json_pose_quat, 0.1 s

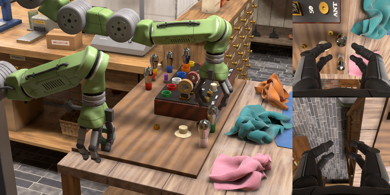R 503 -180 152, 0 0 -100, 0 100 0, 40, tips 18 -28 146, 18 28 146, -18 28 146, -18 -28 146. L 705 262 137, 0 0 -100, 100 1 0, 49, tips 19 33 147, 18 -32 146, -18 -32 147, -18 33 146. Base. Camera 1036 -1121 821, -34 84 -43, 93 38 0
{"right": {"position": [0.503, -0.180, 0.152], "rotation": [0.001, 0.000, -1.000, 0.000], "gripper": 0.040, "thumb": [0.018, -0.028, 0.146], "index": [0.018, 0.028, 0.146], "middle": [-0.018, 0.028, 0.146], "ring": [-0.018, -0.028, 0.146]}, "left": {"position": [0.705, 0.262, 0.137], "rotation": [0.001, -0.703, -0.711, -0.002], "gripper": 0.049, "thumb": [0.019, 0.033, 0.147], "index": [0.018, -0.032, 0.146], "middle": [-0.018, -0.032, 0.147], "ring": [-0.018, 0.033, 0.146]}, "base": [0.000, 0.000, 0.000]}

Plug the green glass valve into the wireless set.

{"right": {"index": [0.018, 0.028, 0.147], "middle": [-0.018, 0.028, 0.147], "ring": [-0.018, -0.028, 0.147]}, "left": {"position": [0.705, 0.262, 0.124], "middle": [-0.018, -0.033, 0.147]}}
